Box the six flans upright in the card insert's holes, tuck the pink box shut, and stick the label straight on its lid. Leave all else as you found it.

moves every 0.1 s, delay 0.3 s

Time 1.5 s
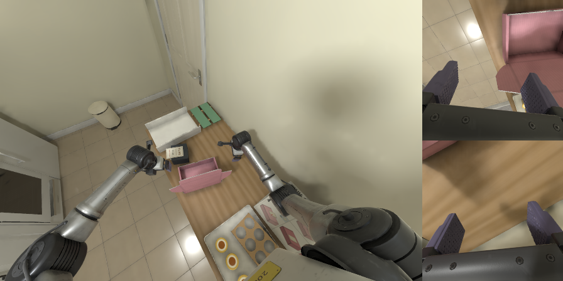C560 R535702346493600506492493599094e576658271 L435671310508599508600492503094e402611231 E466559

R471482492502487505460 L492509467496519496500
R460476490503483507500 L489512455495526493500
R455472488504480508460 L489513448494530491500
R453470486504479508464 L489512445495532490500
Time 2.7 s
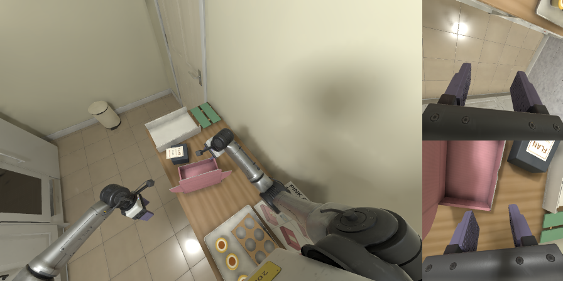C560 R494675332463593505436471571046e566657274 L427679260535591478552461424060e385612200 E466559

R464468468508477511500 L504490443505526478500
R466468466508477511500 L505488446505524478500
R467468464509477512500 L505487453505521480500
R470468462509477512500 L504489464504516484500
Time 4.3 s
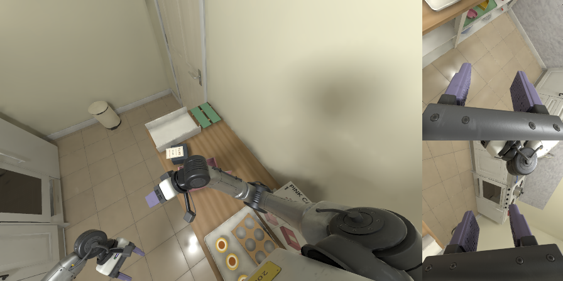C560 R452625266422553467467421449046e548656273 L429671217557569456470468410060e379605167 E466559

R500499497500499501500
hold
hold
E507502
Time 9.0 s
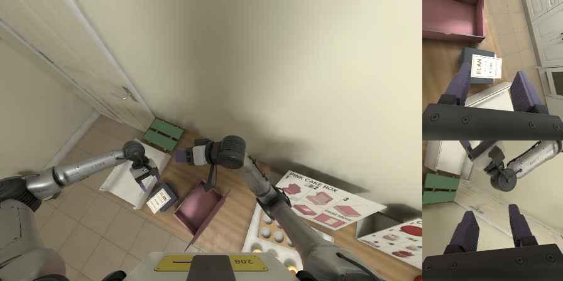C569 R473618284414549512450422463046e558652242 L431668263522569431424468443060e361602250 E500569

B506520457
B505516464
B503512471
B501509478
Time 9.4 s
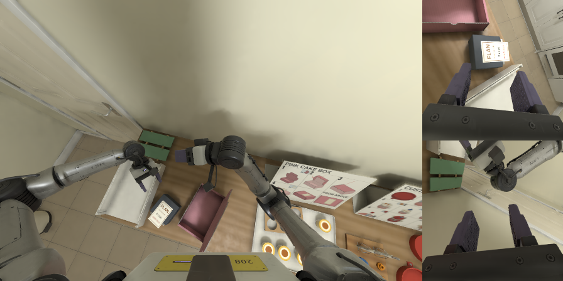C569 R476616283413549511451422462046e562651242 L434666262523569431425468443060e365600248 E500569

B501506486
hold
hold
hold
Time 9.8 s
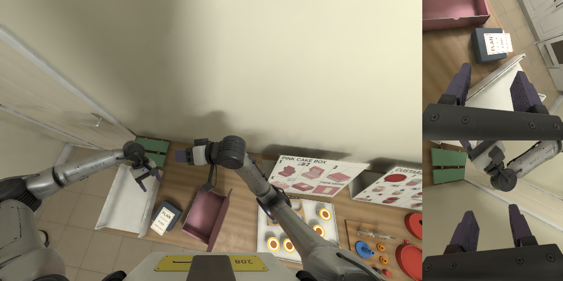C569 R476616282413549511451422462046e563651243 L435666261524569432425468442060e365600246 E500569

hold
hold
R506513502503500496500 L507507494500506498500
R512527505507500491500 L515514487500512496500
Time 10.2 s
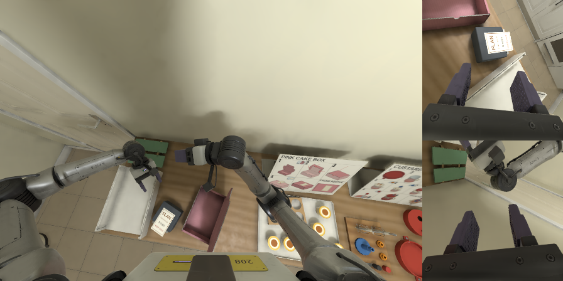C569 R476616282413549510451422461046e563651243 L435666260524569432426468441060e365600245 E500569

R520541507510499486500 L525522479500519494500
R524547508512499483500 L528526476500522493500
R529550508513498481500 L531528474500524492500
R532549506514496481500 L531529473500525492500
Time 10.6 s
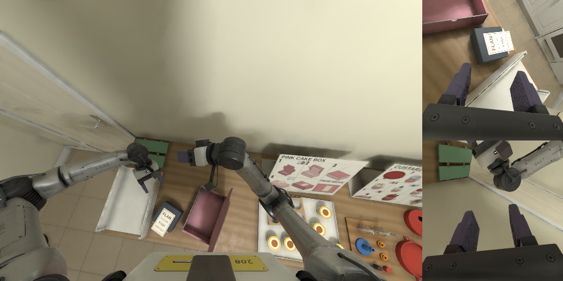C569 R478621283416553512447426458046e567651242 L437669258520569430420470447060e368603247 E500569

R536548503514495481500 L531529474501526492500
R538546500514494480500 L532530474501526492500
R540543498514492479500 L532530475500525492500
R542541497515490479500 L531529475500525491500
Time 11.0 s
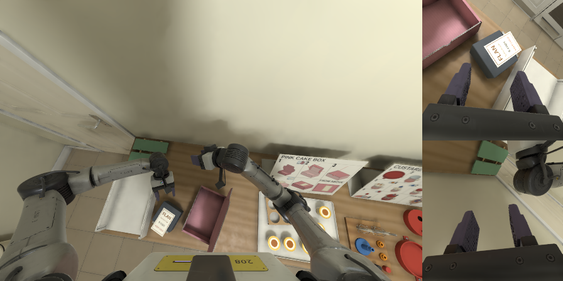C569 R489641286431570521433451444046e581650240 L449680248503567426405479477060e379615253 E500569

R544539495515489480500 L530528477501524492500
R545537493514489479500 L528526478501522493500
R546535492514488479500 L522520483500517494500
R547533491514486479500 L515514488500512496500
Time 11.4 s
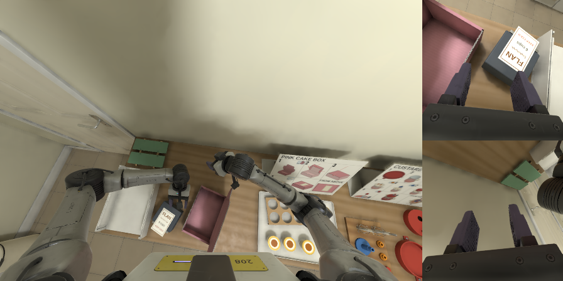C569 R505659286451581531431484430046e597646235 L462692237485568429401491513060e396628257 E500569

R547531489513485478500 L507507494500507498500
R548528488513484478500 L503503498
R548526487513483478500
R549525485512482478500 L500500500
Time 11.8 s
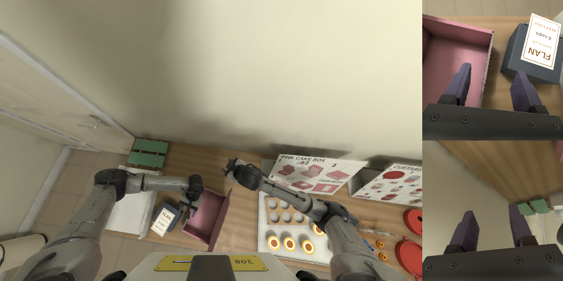C569 R524674283469586541445519419046e612639228 L471701230473570434407499538060e410635258 E500569

R550523483512481477500
R550522483511480477500
R549521481510480477500
R548520480510479476500
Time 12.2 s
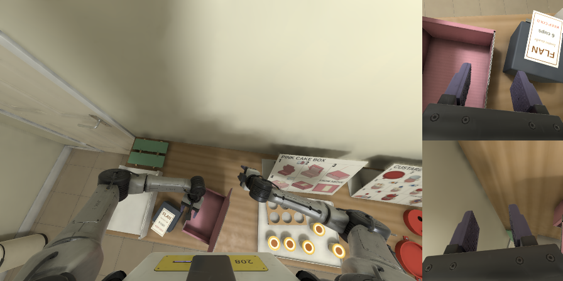C569 R544685277485585551476547415046e625630222 L472702229471570435408500540060e411636259 E500569

R548519479509478476500
R549518478508477476500
R548516478507477476500
R547516476506477476500
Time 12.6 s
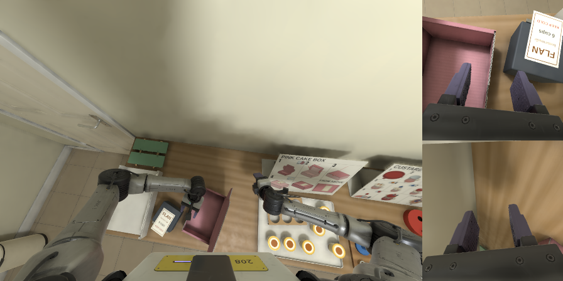C569 R565694270496579561519561423046e635621215 L472702229472570435408500540060e411636259 E500569

R545516475505477475500
R545515475504476475500
R545514474503476475500e508485496
R545514474502476476500
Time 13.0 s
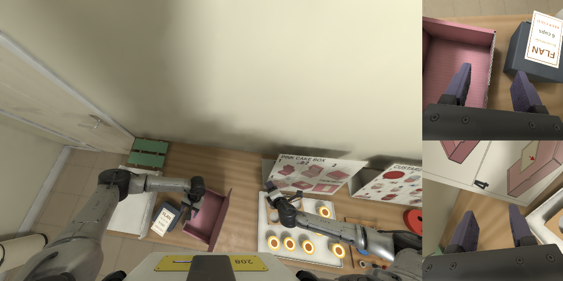C569 R585701260501573569562554443046e641612210 L472702229472570435408500540060e411636259 E500569

R543513474501477477500
R539513474501479478500
R531510479500483482500
R522507486500488487500
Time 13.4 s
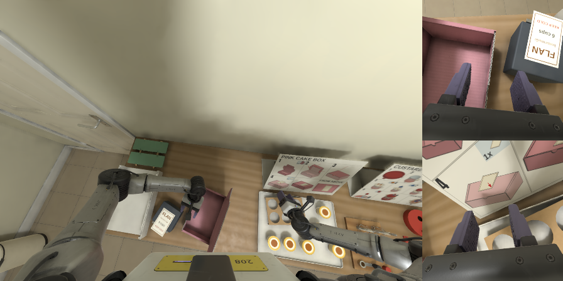C569 R603707250501569573592528473046e644605207 L472702229472570435408500540060e411636259 E500569

R512504493500494493500
hold
hold
hold
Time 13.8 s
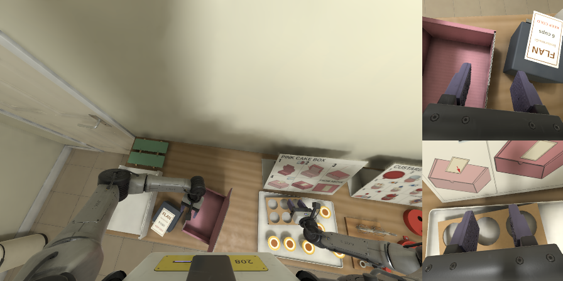C569 R617711241500568573600502498046e645603205 L472702229472570435408500540060e411636259 E500569

L500510500
L500520500
L500526499
L501526499
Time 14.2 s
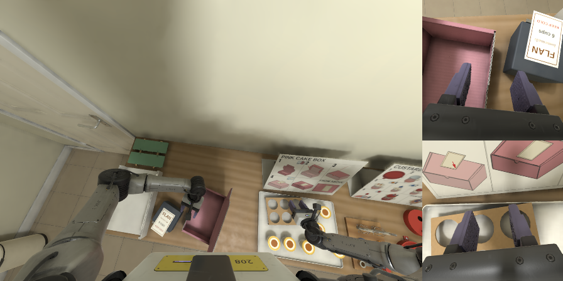C569 R618712240500568573600500499046e645603205 L472702229472570435408500540060e411636259 E500569

L500525499
L500520500
L500512501
hold
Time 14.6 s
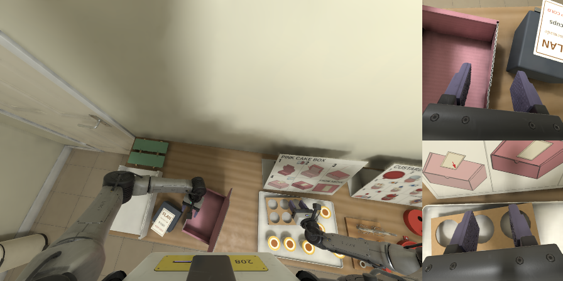C569 R618712240501568573600500499046e645603205 L472711229471570435408500540060e414639257 E500569

hold
L500499500501500500460
L500500500501499500460
L500500500500499500460
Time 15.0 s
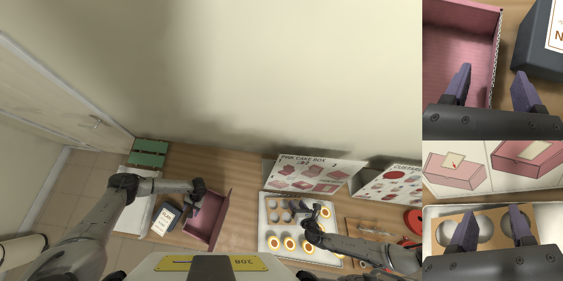C569 R618712240501568573600500499046e645603205 L472717229471570435408500540060e417640255 E500569

L500500500500500500460
L500500500500500500460
L500500500500500500463
hold
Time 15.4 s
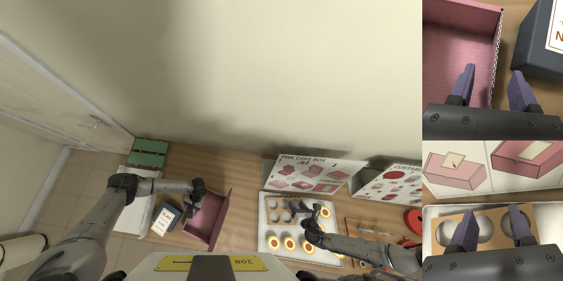C569 R618712240500568573600500499046e645603205 L472717229472571435408500539046e416640255 E500569

hold
hold
hold
L500499499
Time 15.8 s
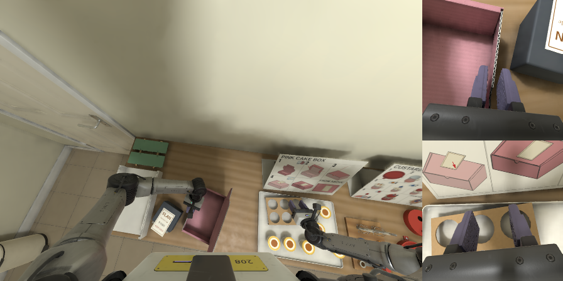C569 R618712240500568573600500499046e645603205 L472717229472571435408500540013e416640255 E500569

L502494498500496500500
L504490495500492500500
R500500500 L506491493500487500500
L509496490500483499500
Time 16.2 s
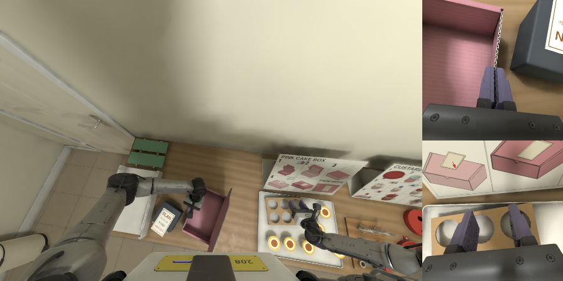C569 R618712240501568573600500499046e645603205 L472717229472571435408500540002e416640255 E500569

L510499489499480499500
L511500489499480499500
L512500489500480500500
L513500489500480500500
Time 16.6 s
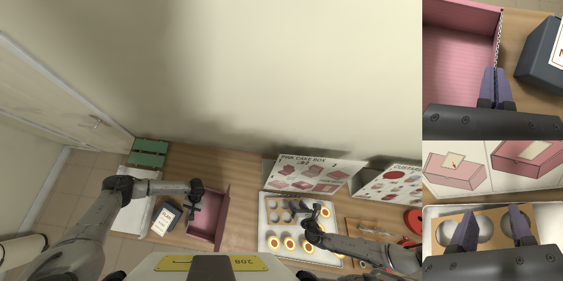C569 R618712240500568573600500499046e645603205 L475714226483571432403499523002e412640253 E500569

L513500490500480500500
L514500491500480499500
L516500491501480499500
L516500492500480499500
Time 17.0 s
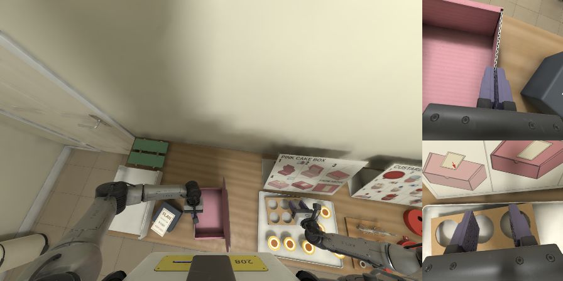C569 R618712240500568573600500499046e645603205 L480714222504571429400499494002e407642246 E500569

L517499492500480499500
L518500493500480500500
L519500493500480500500
L519500495501480500500
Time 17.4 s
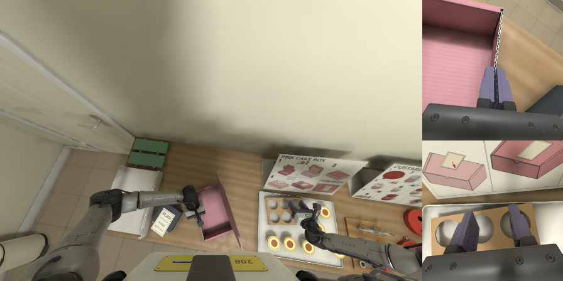C569 R618712240500568573600500499046e645603205 L486714218524571433406500466002e403643239 E500569

L519499495501480500500
L520499496500480499500
L522500496500480499500
L522500498501480499500
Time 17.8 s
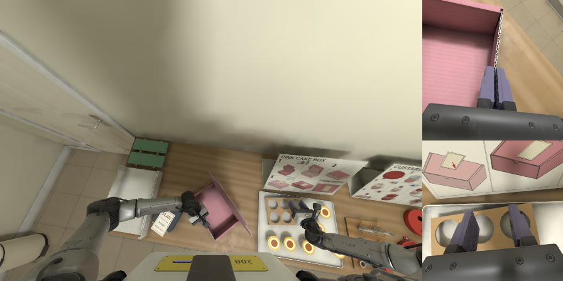C569 R618712240501568573600500499046e645603205 L494714215542571443420499440002e402645231 E500569

L522500499501480500500
L522500500500480500500
L522500501500480500500
L522499501501480500500
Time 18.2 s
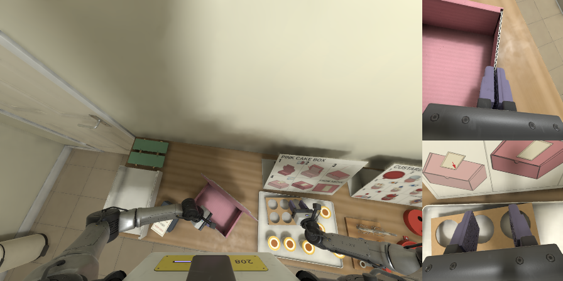C569 R618712240501568573600500499046e645603205 L502714214556571457440500420002e402648222 E500569

L522499502501481500500
L521501503501482500500
L515506503501486500500
L509510501500491500532
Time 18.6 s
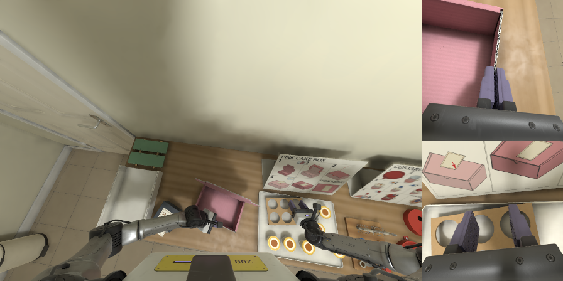C569 R618712240501568573600500499046e645603205 L511714214566571475465499406002e406651210 E500569

L504508500500496500500
L502503501
hold
hold
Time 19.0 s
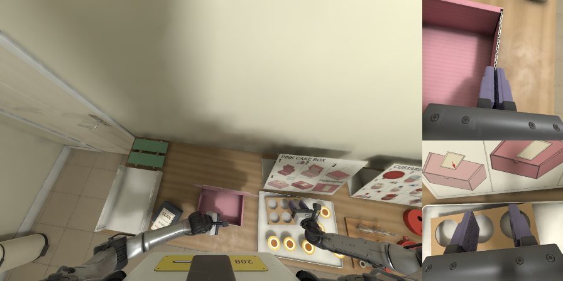C569 R618712240501568573600500499046e645603205 L518716215570571489485499401002e412653199 E500569

hold
hold
hold
hold
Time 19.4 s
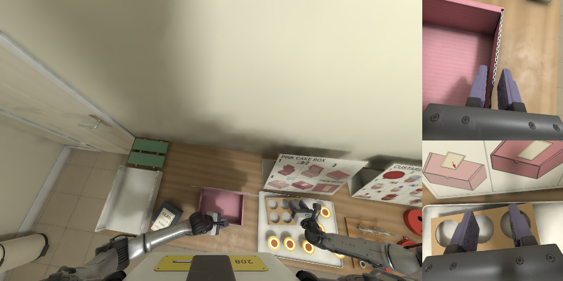C569 R618712240501568573600500499046e645603205 L518717215570571490486500401024e413654198 E500569

hold
L500486500
L499470499500500499515
L496457494499500493500
L492451488498501486500
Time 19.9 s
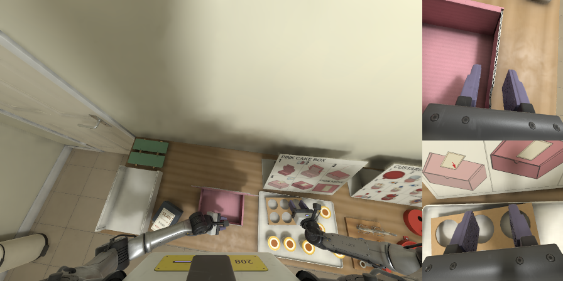C569 R618712240501568573600500499046e645603205 L518716215570571490486500401034e413654198 E500569

L485453482496501477500
L480457479495500471500
L477467486494496475500
L478475495494493482500
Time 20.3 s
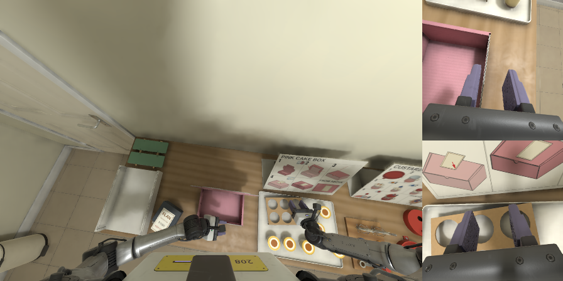C569 R618712240500568573600500499046e645603205 L516698212578561488485500401038e406651196 E500569

L482479499495491486500
L481481501495491488500e486482559
L473482504494488491500e483479539
L462479512492481493500e471473505
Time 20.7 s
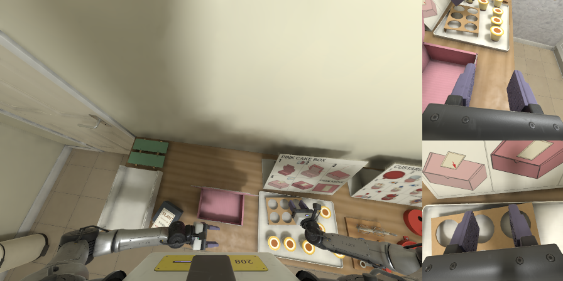C569 R618712240500568573600500499046e645603205 L508685207594532490490496401049e389642209 E500569

L451483519490474499500e461468476
L446492524490471506500e460465461
L444501525491471514500e464464459
L442508523493473521500e470464468
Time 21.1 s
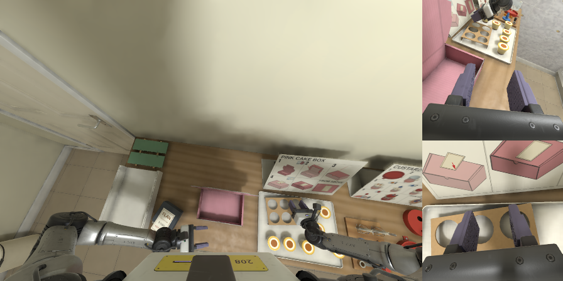C569 R618712240500568573600500499046e645603205 L495677210597521509512487402049e380633222 E500569

L440512519494476525500e476466480
L440514513494479527500e481469490
L446513508494483526500
L457510504495488521500
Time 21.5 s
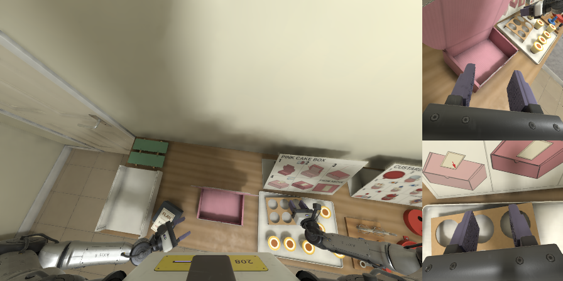C569 R618712240500568573600500499046e645603205 L472678220580544541552483416049e365618208 E500569

L472507502497493514500
L487504500
L497502500500499502500
hold
